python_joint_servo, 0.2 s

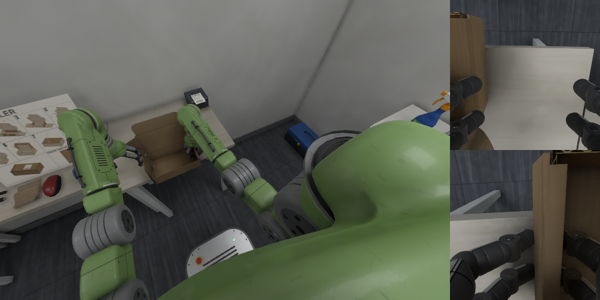R joints -10 1 64 37 46 -127 -34, 554 -112 794, 1 2 -100, 3 100 2, 5, tips 18 3 142, 18 24 143, -18 24 144, -18 4 144. L joints -1 5 72 37 118 151 28, 561 186 891, 0 -1 -100, 2 100 -1, 83, tips 18 52 147, 18 -47 147, -18 -48 147, -18 50 147. Torso joints 635. Base. Camera 93 -32 1470, 50 -26 -83, -46 -89 0
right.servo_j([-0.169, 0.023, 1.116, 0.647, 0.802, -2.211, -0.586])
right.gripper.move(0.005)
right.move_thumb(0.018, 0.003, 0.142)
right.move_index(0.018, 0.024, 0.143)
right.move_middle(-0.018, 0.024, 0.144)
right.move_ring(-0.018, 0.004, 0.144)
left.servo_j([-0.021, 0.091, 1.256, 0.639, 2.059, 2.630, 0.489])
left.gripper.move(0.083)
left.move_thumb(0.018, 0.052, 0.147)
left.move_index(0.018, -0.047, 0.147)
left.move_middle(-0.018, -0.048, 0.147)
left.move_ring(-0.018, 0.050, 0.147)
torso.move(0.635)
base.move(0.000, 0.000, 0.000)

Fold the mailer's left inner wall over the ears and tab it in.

right.servo_j([-0.174, 0.030, 1.084, 0.646, 0.775, -2.186, -0.598])
right.gripper.move(0.000)
right.move_thumb(0.018, 0.010, 0.138)
right.move_index(0.018, 0.011, 0.141)
right.move_middle(-0.018, 0.010, 0.140)
right.move_ring(-0.018, 0.021, 0.133)
left.servo_j([-0.088, 0.079, 1.260, 0.656, 2.079, 2.604, 0.578])
left.gripper.move(0.075)
left.move_thumb(0.018, 0.048, 0.147)
left.move_index(0.018, -0.042, 0.147)
left.move_middle(-0.018, -0.044, 0.147)
left.move_ring(-0.018, 0.045, 0.147)
torso.move(0.638)
